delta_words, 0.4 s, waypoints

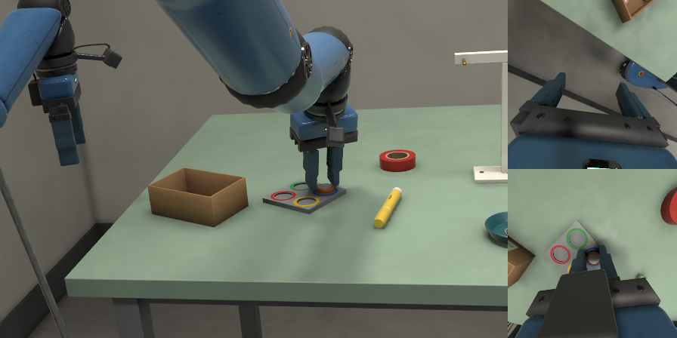R 66 451 1179, -7 97 25, 96 0 28, 27. L -331 364 1195, 1 100 1, 11 1 -99, 94. Camera 480, -3 34 94, 100 10 0

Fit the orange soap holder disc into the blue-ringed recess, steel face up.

R down 6 tipaway 0 close 5 L right 0
